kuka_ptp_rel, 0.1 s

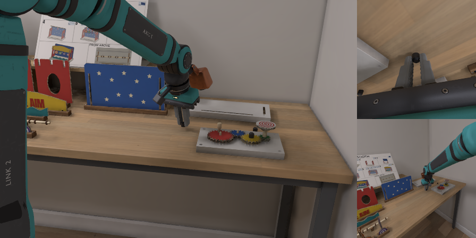R joints 10 3 113 1 45 -1, 712 -115 811, 30 -5 -95, 17 99 1, 14. Camera -252 -441 1210, 88 31 -36, 34 -94 2

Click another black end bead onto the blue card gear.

PTP_REL {A1 1.40, A2 -0.24, A3 -0.92, A4 -0.03, A5 1.17, A6 0.20}
GRIP(0.0)
